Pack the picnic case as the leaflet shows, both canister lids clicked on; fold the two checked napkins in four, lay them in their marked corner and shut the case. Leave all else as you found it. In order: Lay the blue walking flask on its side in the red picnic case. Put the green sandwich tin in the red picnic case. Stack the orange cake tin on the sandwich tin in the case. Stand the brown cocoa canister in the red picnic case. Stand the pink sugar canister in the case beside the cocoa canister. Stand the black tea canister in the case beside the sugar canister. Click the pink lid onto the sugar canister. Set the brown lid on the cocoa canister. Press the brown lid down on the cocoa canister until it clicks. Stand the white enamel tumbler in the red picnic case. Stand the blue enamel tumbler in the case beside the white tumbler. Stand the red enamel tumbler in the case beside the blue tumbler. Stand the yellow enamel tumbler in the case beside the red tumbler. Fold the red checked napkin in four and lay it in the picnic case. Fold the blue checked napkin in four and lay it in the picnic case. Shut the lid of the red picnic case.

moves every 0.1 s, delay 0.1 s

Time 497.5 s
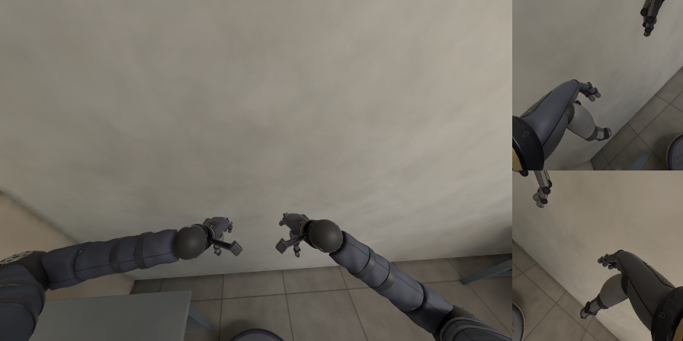C542 R529646323500600500469500595096t515488623i521606624m504606625r487607622l472604602e604621260 L472646320500600500479500402068t515495624i524412625m506412625r490460566l479461560e387596276 E497542

B500500516
B500500523
B500500529
R499500501 B500500535
L499500499 B500500542
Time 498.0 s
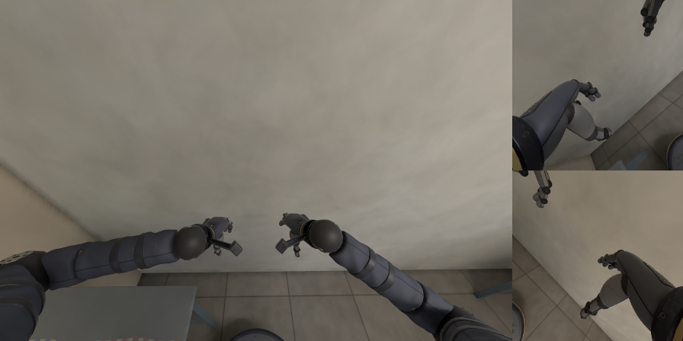C542 R529646323500600500469500595096t515488623i521606624m504606625r487607622l472604602e603621261 L472646320500600500479500402068t515495624i524412625m506412625r490460566l479461560e387596275 E497542

R499500499 B500500548
B500500553
R499500500 B500500558
L499500500 B500500563
B500500567
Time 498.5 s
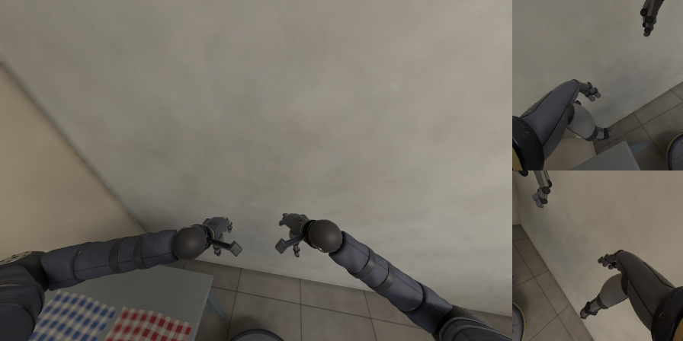C542 R529646324500600500469500595096t515488623i521606624m504606625r487607622l472604602e602621263 L471646320500600500479500402068t515495624i524412625m506412625r490460566l479461560e386596274 E497542

B500500571
R499499499 B500500575
B500500578
B500500581
R500500500 B500500583
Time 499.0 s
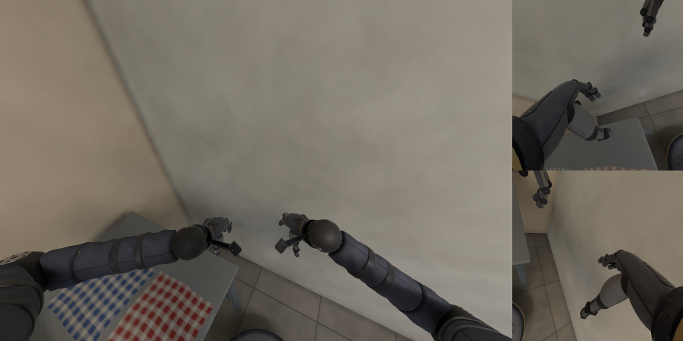C542 R529646324500600500469500595096t515488623i521606624m504606625r487607622l472604602e602621264 L471646320500600500479500402068t515495624i524412625m506412625r490460566l479461560e385596273 E497542

B500500584
B500500585
B500500585
B500500585
B500500585
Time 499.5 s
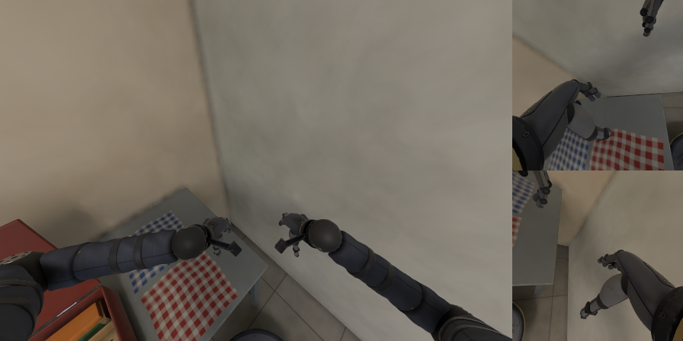C542 R529646324500600500469500595096t515488623i521606624m504606625r487607622l472604602e602621264 L471646320500600500479500402068t515495624i524412625m506412625r490460566l479461560e385596273 E497542

B500500584
B500500582
B500500579
B500500576
B500500572
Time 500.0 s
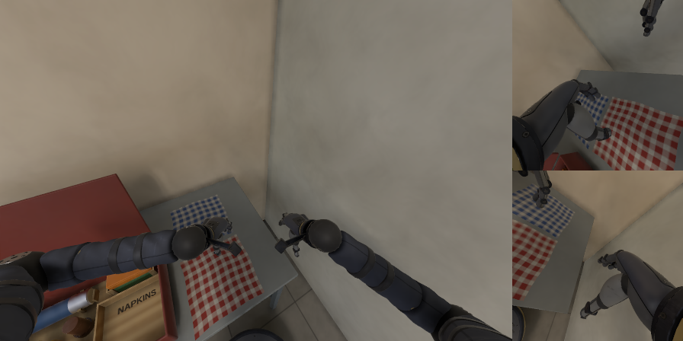C542 R529646324500600500469500595096t515488623i521606624m504606625r487607622l472604602e602621263 L471646320500600500479500402068t515495624i524412625m506412625r490460566l479461560e386596273 E497542

B500500568
B500500564
B500500560
B500500555
B500500549
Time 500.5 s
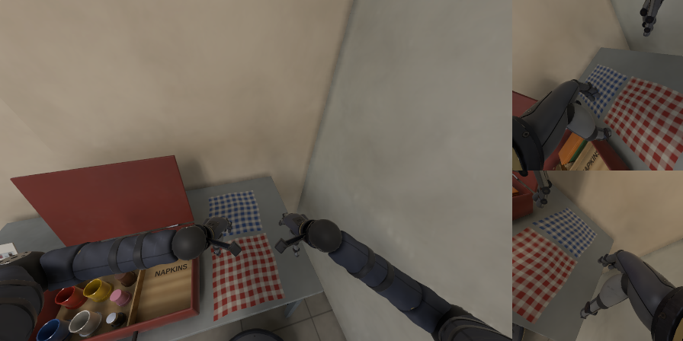C542 R529646324500600500469500595096t515488623i521606624m504606625r487607622l472604602e602621263 L471646320500600500479500402068t515495624i524412625m506412625r490460566l479461560e386596274 E497542

B500500543
R501500500 B500500537
L501500500 B500500531
B500500525
R501500499 B500500518
